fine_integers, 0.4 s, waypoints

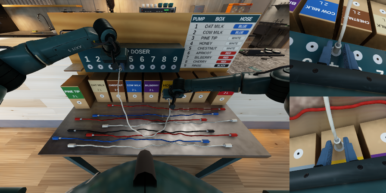R 594 -160 869, 54 -1 -84, -1 100 -1, 26. L 613 136 1073, 52 0 -85, 0 100 0, 26. Base. Head 0 41. Camera 113 0 1304, 75 0 -66, 0 -100 0
59436,-15994,86913,-120,25692,-107,2621,61306,13555,107258,58,25951,22,2557,0,0,0,15,7215

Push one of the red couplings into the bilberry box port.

54199,-17413,91445,1194,25557,-306,2621,56774,13926,110431,-881,25897,101,2557,3,-1,0,16,7212
